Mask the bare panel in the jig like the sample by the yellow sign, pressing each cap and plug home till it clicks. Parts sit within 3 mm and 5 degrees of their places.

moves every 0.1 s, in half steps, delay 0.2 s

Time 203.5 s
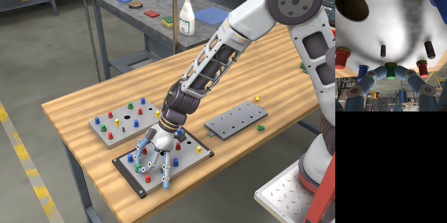C538 R482681406453584474548500412126t518402631i518599632m482512647r482487647e568554413

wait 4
R501516499
R501510501
R500504500
R500502500
R500502500
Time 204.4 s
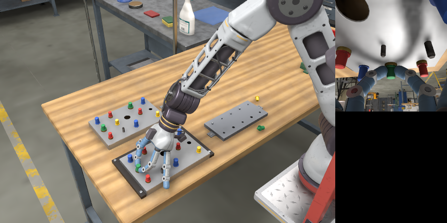C538 R482681406453585474548500412126t518402631i518599632m482512647r482487648e568554413

hold
hold
Rm500509500r500494500
Rm500513500r500491500
Rm500514499r500489500
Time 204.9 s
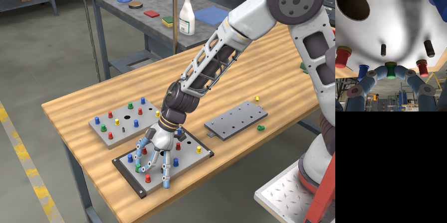C538 R482681406454585475548500412126t518402631i518599632m482512648r482487648e569553413

Rm500505500r500495500
Rm500497500r500502499
Rm500492500r500505499
Rm500491500
Rm500496500
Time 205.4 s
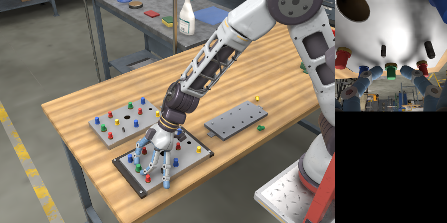C538 R482681407454585475548500412126t518402631i518599632m482521647r482479647e568554413

Rm500501500
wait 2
R500484500t500503503i500503498
R500468503499504501500
R497458516495516503500
R492458533489532503500t500502502i500502498
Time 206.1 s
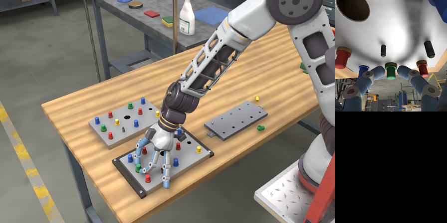C538 R482680407454585475548500412126t518402631i518600632m482517647r482482647e569553413

R489462552485546505500i500502498
R489468563480556504500
R494474575479560503500t500499500
R499474582479562503500
R505478590482562502500t500498499
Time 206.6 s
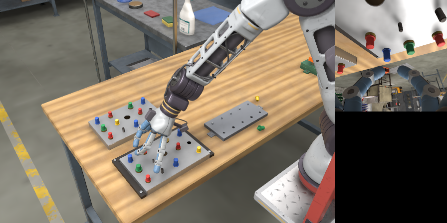C538 R480670417445581482518491402126t518406635i518603629m482517647r482482647e576549414

R512482597482562502500t500496498
R521484605483562504500t500496497
R527484610486562504500t500496497
R536486613487560502500t500495496
R543488611489558503500t500496496
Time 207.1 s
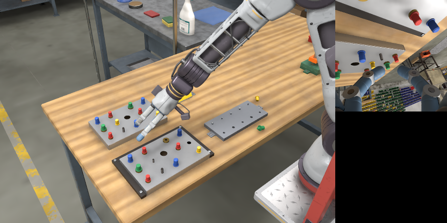C538 R482665442438578501465473411126t518401632i518603628m482517647r482482647e582547419

R551490611492556503500t500497497
R558490609493554502500t500499499
R565492604493552502500
R571492601493552502500
R575492596495552503500
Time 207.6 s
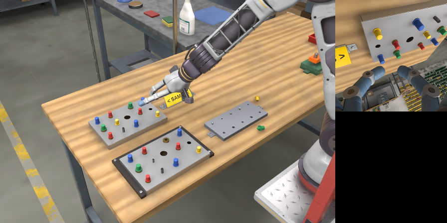C538 R494662472442578525426463443126t518396628i518603628m482517647r482482647e588546423

R579492595495554503500
R584494589495556506500
R588496584493558507500
R592496577492560509500
R596498570491562510500
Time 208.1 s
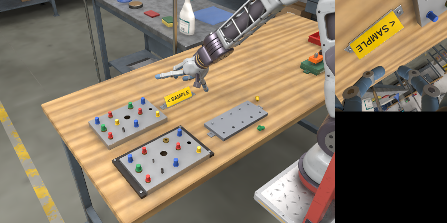C538 R515660497456578545410458486126t518396628i518603628m482517647r482482647e594545427

R594498557489562512500
R590500549489562515500
R584502538488562516500
R580504531488562516500
R576506523488562519500
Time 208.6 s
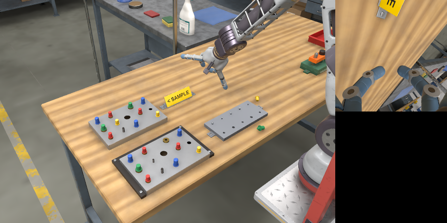C538 R540660515476579556423450538126t518396628i518603628m482517647r482482647e600544430

R573508517488562519500
R567508509488560519500
R561510507488560522500
R558510501488560522500
R554510497488560522500
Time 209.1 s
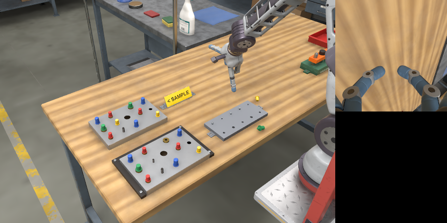C538 R560661521493583555466446577126t518396628i518603628m482517647r482482647e604543431

R551510492488560522500
R546512490488560522500
R543514488488560522500
R542514486488558522500
R539512484488560522500
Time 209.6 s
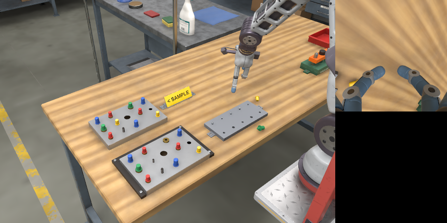C538 R575664519504588547523454586126t518396628i518603628m482517647r482482647e607543432

R536512481488560522500
R531514480490560520500
R531514480488560519500
R527514479485560519500
R524514479485560519500
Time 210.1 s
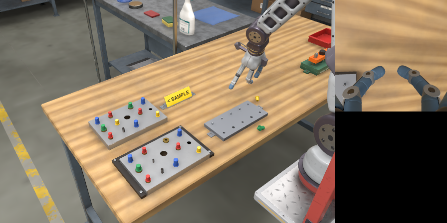C538 R585668515507594534573472563126t518396628i518603628m482517647r482482647e609543433

R519514479487560518500
R519514479487560518500
R515516481488556516500
R510518482488550513500
R506518487488538511500
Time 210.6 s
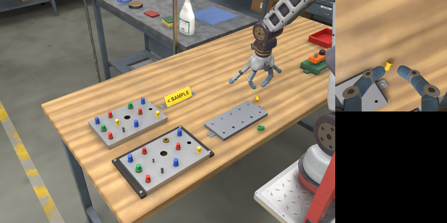C538 R591672509505598519598492516126t518396628i518603628m482517647r482482647e611543435

R504518493491528508500
R503512497495514503500
R500504500497504500500
R500500500
hold
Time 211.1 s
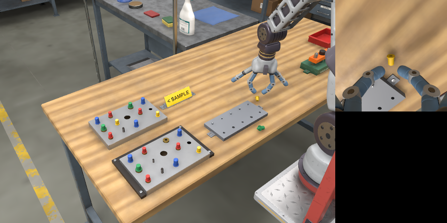C538 R592676505501600509599500485126t518396628i518603628m482517647r482482647e612544439

R500502500
R499516501
R500532503
R500536503
R501530501
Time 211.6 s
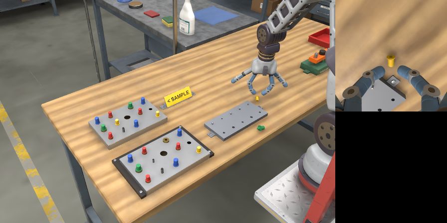C538 R592679506501600508599500485126t518396628i518603628m482517647r482482647e611545440

R499522501
R500514500
R500506500
R501502501
hold
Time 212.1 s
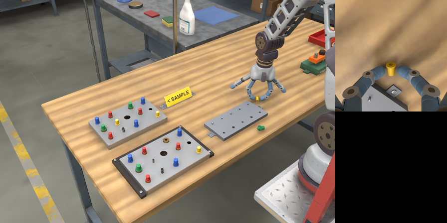C538 R592685506501600508599500485126t518396628i518603628m482517647r482482647e610547446

hold
Rm500497501r500503501
Rm500496500r500504500
Rm500495499r500504500
Rm500494499r500505499
Rm500495499r500505499
Rm500495499r500505499
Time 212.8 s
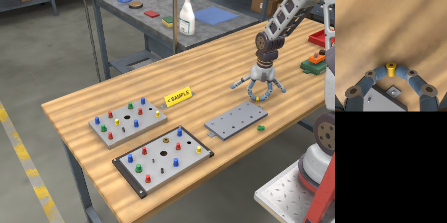C538 R592685506501600508599500485126t518396628i518603628m482513647r482486647e610548446

Rm500494498r500505499
Rm500493498
Rm500493497
Rt500499499
Rm500493497
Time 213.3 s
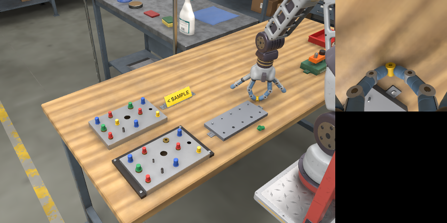C538 R592685506501600508599500485126t518396628i518603628m482510647r482487648e610548446

hold
R500498500
R500492500
R500482500500502500500
R502476504501514501500
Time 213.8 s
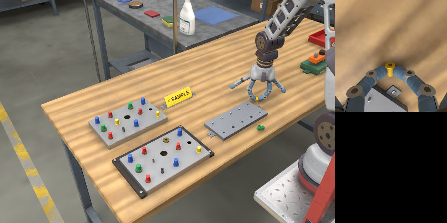C538 R592685506501600508599500485126t518395627i518603628m482509646r482486648e610548446

R506474508503530503500
R509482511503544503500
R511494515501550501500
R509506516500554500500
R508512515497554500500
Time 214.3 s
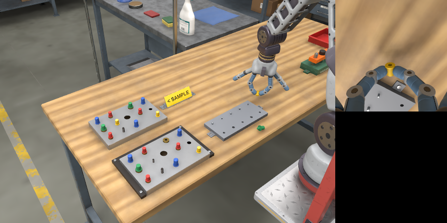C538 R594679508502599510592502462126t518395627i518603628m482509646r482486648e611546442

R506516511496542499500
R505518507497526497500
R502510504499512499500
hold
hold
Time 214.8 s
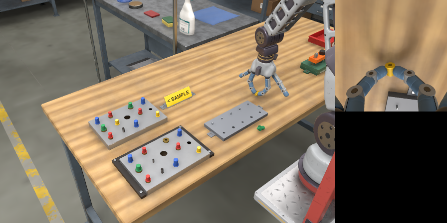C538 R595683511506600507573500431126t518395627i518603628m482509646r482486648e610548448

hold
R500502500
R500506500
R500508500
R500506500
R500506500
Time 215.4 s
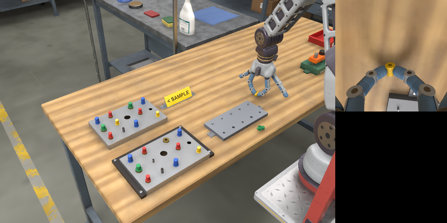C538 R595684511506600506572500431126t518395627i518603628m482509646r482486648e610549449

hold
R500504500
R500504500
R500504500
R500500500
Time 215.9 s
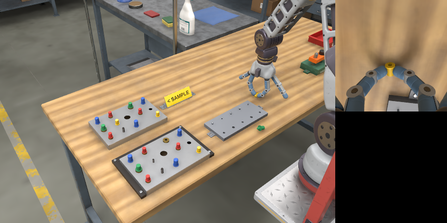C538 R595685511506600506573500431126t518395627i518603628m482509646r482486648e610549450

hold
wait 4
Rm500503499r500498500
Rr500497500
Rr500496500
Rm500503500
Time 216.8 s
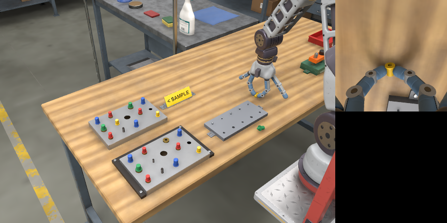C538 R595685511505600506573500431126t518395627i518603628m482511646r482485648e610549450

Rm500505500r500499500
Rm500505501r500502500
Rr500503501
hold
Rr500503500
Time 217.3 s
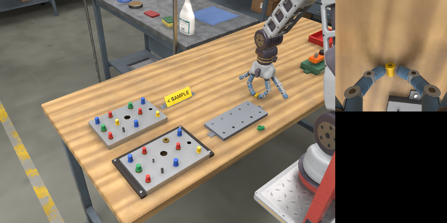C538 R595685511505600506573500431126t518395627i518603628m482516646r482483648e610549450

Rt500501501
Rr500501499
Rr500499499
Rr500497499
R500498500
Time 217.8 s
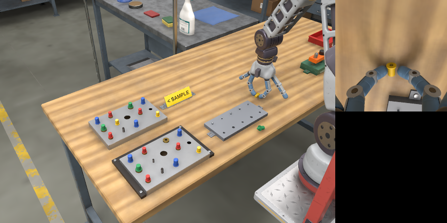C538 R595685511505600506573500431126t518396628i518603628m482517646r482486648e610549450

R500488500
R494476500501500501500r500498500
R470462503509498511500
R441456503518498522500
R413460510526496531500r500500499
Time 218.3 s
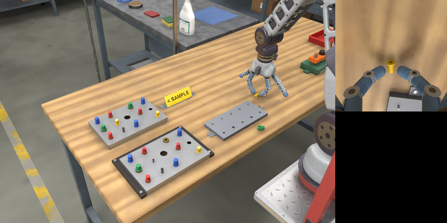C538 R594682511504600507573502431126t518396628i518603628m482517646r482483647e610548448

R393470520532494534500
R390476530541488526500
R396478538549482517500
R420486533544482507500r500499500
R443492524536484502500
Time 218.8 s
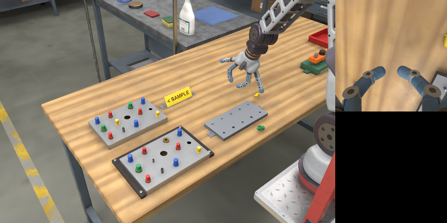C538 R569673517479592534573538443126t518396628i518603628m482517646r482483646e609545439

R454492518531486498500
R456494517531488495500
R463496518534498493500
R476498518536508492500
R505498512535520485500
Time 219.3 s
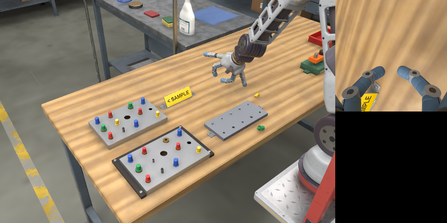C538 R555670524473577558579552467126t518396628i518603628m482517646r482482646e602546439

R533502502529530477500
R562504485521538468500
R583508467515542460500
R595508448507542453500
R596512435500542449500
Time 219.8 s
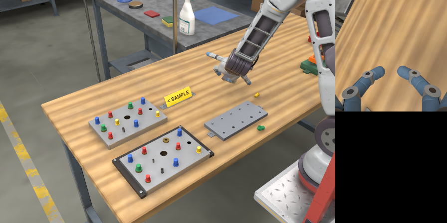C538 R563670524503562579581545461126t518396628i518603628m482517646r482482646e592549440

R588516431492538449500
R574520435486532455500
R557522452488526465500
R538524470490520475500
R519518488494512486500
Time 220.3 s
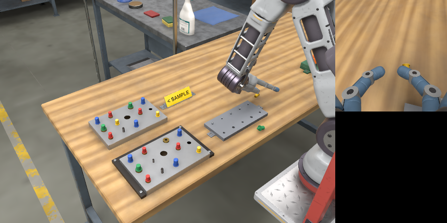C538 R586673508552552568576509435126t518396628i518603628m482517646r482482646e583553441

R507506495
hold
hold
R502514507500498500500
R505526512500494500500
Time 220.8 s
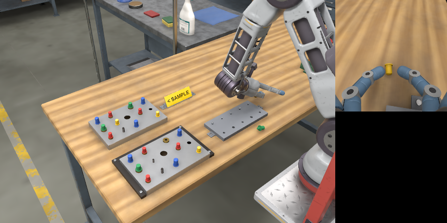C538 R590676505561550562572500430126t518396628i518603628m482517646r482482646e578557444

R505530512
R505522510499496501500
R503516508
R504510504
hold
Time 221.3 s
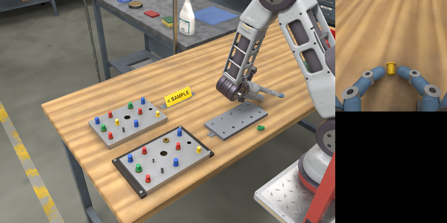C538 R591681508558550564574500433126t518396628i518603628m482517646r482482646e576560448

hold
hold
Rm500496501r500504501
hold
Rm500495500r500505500
Rm500494499r500506499
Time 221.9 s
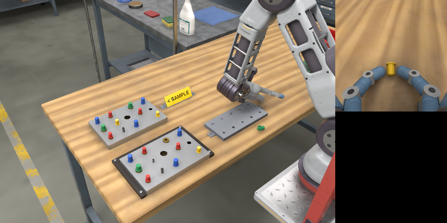C538 R592682508558550564574500433126t518396628i518603628m482516647r482483647e576561449

Rm500494499r500507499
Rm500494499r500507499
Rm500493498
Rm500492497r500506498
Rm500491497
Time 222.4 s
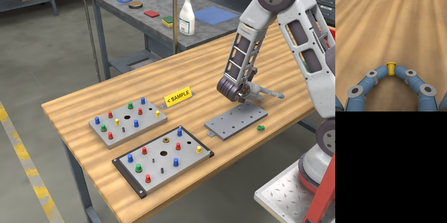C538 R592682508558550564574500433126t518396628i518603628m482512647r482488648e576561449

hold
hold
R500492500
R497480500500500503500
R483456501508498515500
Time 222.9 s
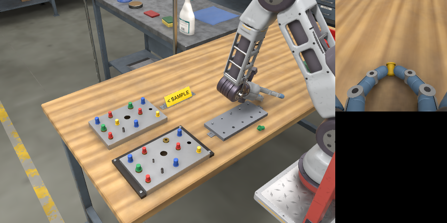C538 R592682508558550564574500433126t518396628i518603628m482511647r482487648e576561449

R465436501513494530500
R436432499514488545500
R413442498511484553500
R396454493507482558500
R386464486502482558500
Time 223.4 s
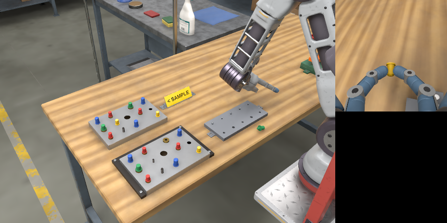C538 R581669508541557571575524438126t518396628i518603628m482510647r482487648e586550437

R381474477496480555500
R381480468490480553500
R383484460486478549500
R384488452481478545500
R388492440477478541500
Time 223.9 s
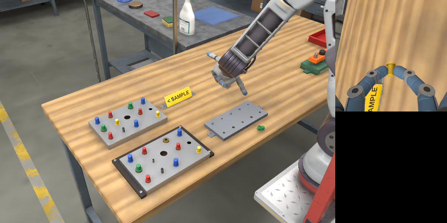C538 R550661502497569572563557448126t518396628i518603628m482510647r482487648e597543424

R390494431474478538500
R398496422469478534500
R405500415466478529500
R410502409463478523500
R414504401460478521500
